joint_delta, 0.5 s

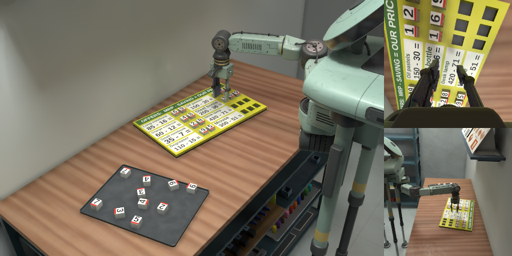R joints 64 108 -92 86 107 -89 110, 758 -195 100, 1 -1 -100, -100 -2 -1, 40. Torso joints 612. Base. Camera -209 1060 1025, 55 -61 -57, -75 -65 -4

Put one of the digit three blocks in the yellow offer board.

R425514526633516519600500 B500500500
